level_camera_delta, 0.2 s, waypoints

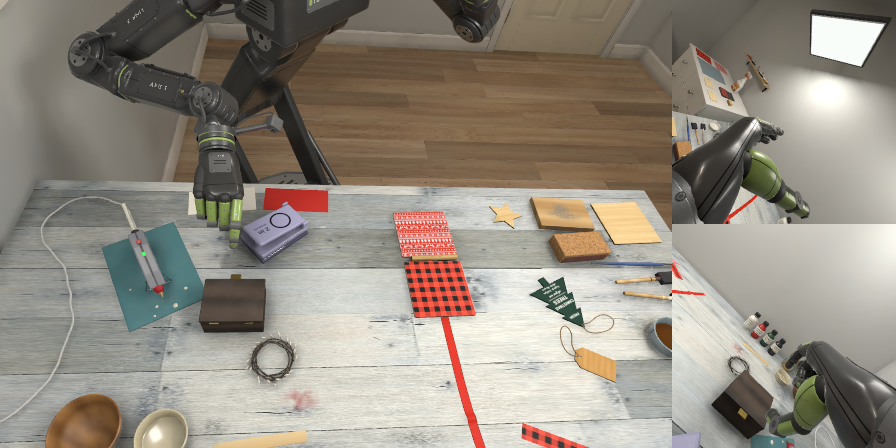R -131 599 431, 1 88 -47, 24 -46 -86, 43, tips 15 7 119, 15 87 120, 6 43 74, -10 40 66, -21 39 60. L 306 227 712, -32 -4 -95, -95 1 32, 96, tips 15 12 123, 21 -106 124, 4 -106 125, -13 -107 122, -28 -104 102. Camera 1524, 6 79 61, 100 -8 0

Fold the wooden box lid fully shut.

done
